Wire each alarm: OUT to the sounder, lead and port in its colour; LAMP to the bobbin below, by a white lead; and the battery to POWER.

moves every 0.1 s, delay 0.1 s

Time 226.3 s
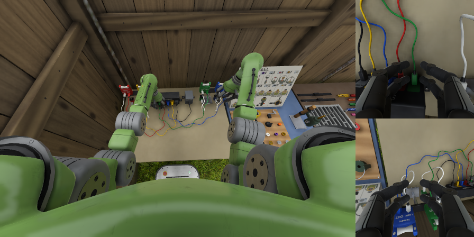C563 R570650358483598500402483496022t519481646i518519647m482519647r482481647e558600285 L464689372509600499400509498020t518518647i518482647m482481647r482518647e452609298

R521499490500500495500 L497477495t500501500i500499500m500499500r500501500
R521499490500500495500 L494471495m500501500
R521500491500500495500 L492466495
R521500491500500495500 L490459494500500501500
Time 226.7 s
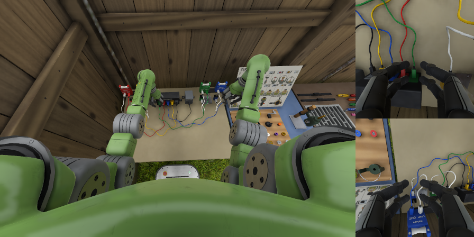C563 R578650355489599500401489497022t519481646i518519647m482519647r482481647e560601283 L461678371509600499400509498022t518519647i518481647m482481647r482519647e451606295

R521500491500500495500 L488455493
R521499491500500495500 L480454489500500501500
R520499491501500496500 L469457484500500502500r500502500
R517499491501500496500 L460469478500500502500
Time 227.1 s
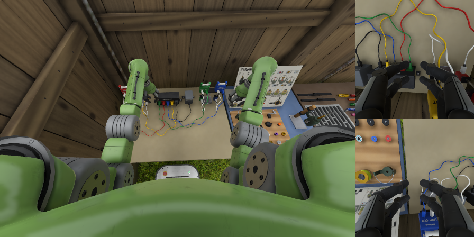C563 R588650351495600500400495496022t519481646i518519647m482519647r482481647e561602281 L453659367507600500400507498022t518519647i518481647m482481647r482519647e448600289

R515499492500500497500 L454481474500500502500
R511499495500500498500e502500501 L450488472500499503500e486504479
R508499497e501498501 L450491472500499503500e487508480
R504500497500500499500 L450492472500500503500
